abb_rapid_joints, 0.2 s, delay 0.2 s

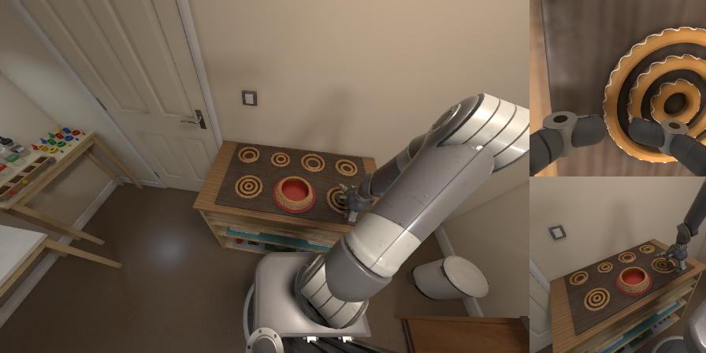R joints 47 36 11 126 -13 13 -23, 434 -263 53, 15 -2 -99, 97 -17 15, 18, tips 0 -22 158, 30 125 156, 0 19 160, -30 124 157. Torso joints 860. Base. Camera 14 157 872, 61 0 -79, 0 -100 0
MoveAbsJ [47.3,36.3,10.7,125.8,-13.2,12.8,-23.0], vmax, fine, tool0;
g_MoveTo 17.8;
Set_thumb [0.0,-21.7,158.0];
Set_index [30.3,125.0,156.5];
Set_middle [0.0,19.4,160.3];
Set_ring [-30.3,124.4,156.9];
Set_torso [860.0];
Set_base [0.0,0.0,0.0];

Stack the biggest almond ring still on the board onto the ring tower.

MoveAbsJ [45.6,40.2,8.9,125.1,-12.7,8.8,-21.4], vmax, fine, tool0;
g_MoveTo 18.1;
Set_thumb [0.0,-21.9,158.1];
Set_index [30.3,125.1,156.4];
Set_middle [0.0,19.5,160.2];
Set_ring [-30.3,124.5,156.8];
Set_base [0.1,0.0,0.0];
